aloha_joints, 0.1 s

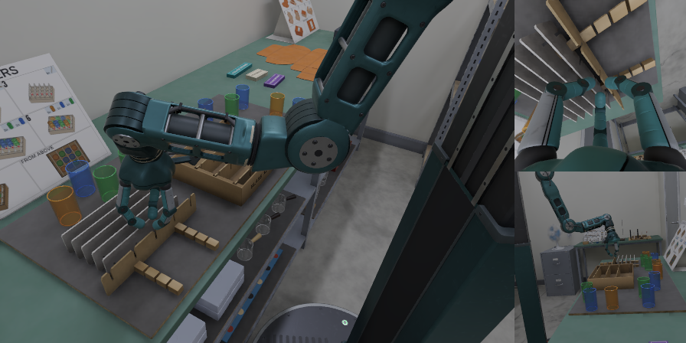R joints -2 11 89 -32 -94 -95, 466 -20 93, 7 15 -99, -8 99 15, 19, tips 0 -18 152, 15 9 152, -16 9 152. Torso joints 812. Base. Camera 259 427 569, 1 -79 -61, -100 -5 5
[-0.039, 0.198, 1.553, -0.550, -1.642, -1.650, 0.13, 0.000, -0.018, 0.152, 0.015, 0.009, 0.152, -0.016, 0.009, 0.152, 0.812, 0.000, 0.000, 0.000]

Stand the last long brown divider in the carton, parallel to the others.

[-0.036, 0.191, 1.548, -0.547, -1.626, -1.642, 0.13, 0.000, -0.018, 0.152, 0.015, 0.009, 0.152, -0.016, 0.009, 0.152, 0.812, 0.000, 0.000, 0.000]
